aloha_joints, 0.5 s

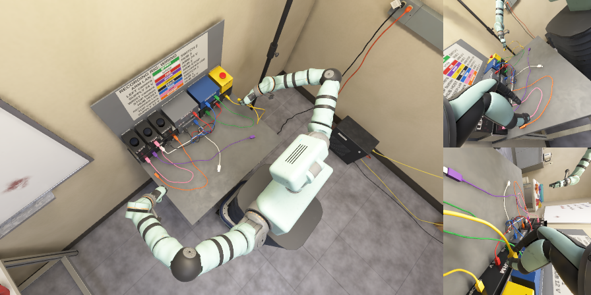R joints 106 88 -125 108 -20 21 47, 501 -299 157, 57 0 -82, 0 100 0, 2, tips 12 29 104, 15 49 105, 5 38 53. L joints -26 137 6 97 -19 65 64, 414 368 238, 0 0 -100, -26 97 0, 12, tips 13 -22 104, 13 -57 105, 5 -36 62. Torso joints 265. Base. Camera 161 348 1304, 19 -29 -94, -74 -67 6
[-0.458, 2.383, 0.112, 1.689, -0.338, 1.132, 1.125, 0.15, 0.013, -0.022, 0.104, 0.013, -0.057, 0.105, 0.005, -0.036, 0.062, 1.854, 1.544, -2.189, 1.890, -0.344, 0.375, 0.826, 0.02, 0.012, 0.029, 0.104, 0.015, 0.049, 0.105, 0.005, 0.038, 0.053, 0.265, 0.000, 0.000, 0.000]

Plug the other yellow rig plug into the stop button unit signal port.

[-0.452, 2.381, 0.108, 1.693, -0.340, 1.132, 1.126, 0.15, 0.013, -0.022, 0.104, 0.013, -0.057, 0.105, 0.005, -0.036, 0.062, 1.692, 1.414, -2.055, 1.633, -0.247, 0.410, 0.769, 0.00, 0.016, 0.044, 0.099, 0.016, 0.033, 0.098, 0.005, 0.038, 0.053, 0.265, 0.000, 0.000, 0.000]
